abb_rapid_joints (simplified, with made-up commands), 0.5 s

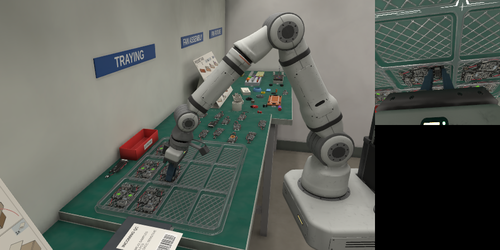R joints -2 22 116 -13 27 31, 583 0 897, 28 -9 -96, 31 95 0, 21. Torso joints 430. Base. Camera 490 873 1410, 3 -93 -35, -100 -2 -3
MoveAbsJ [-2.5,21.7,115.7,-13.0,27.4,31.1], v10, fine, tool0;
g_MoveTo 21.1;
Set_torso [429.6];
Set_base [0.0,0.0,0.0];

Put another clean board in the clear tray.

MoveAbsJ [-1.6,20.2,115.0,-11.3,29.5,28.5], v30, fine, tool0;
g_MoveTo 24.8;
